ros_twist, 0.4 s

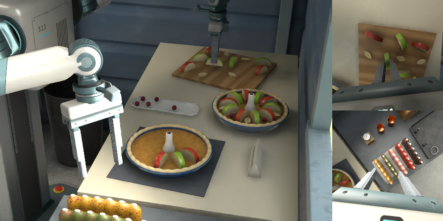R 577 -453 219, 15 -9 -99, -50 -87 0, 80. L 485 544 56, 0 0 -100, -21 98 0, 15. Base. Camera 1140 -1304 958, -37 78 -51, 90 43 1

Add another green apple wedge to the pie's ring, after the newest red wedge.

right_twist: {linear: {x: 0.000, y: 0.001, z: 0.000}, angular: {x: 0.00, y: 0.00, z: 0.00}}
right_gripper: {position: 0.080}
left_twist: {linear: {x: 0.049, y: -0.182, z: 0.068}, angular: {x: 0.00, y: -0.01, z: 0.06}}
left_gripper: {position: 0.013}
cmd_vel: {linear: {x: 0.000, y: 0.000}, angular: {z: 0.000}}
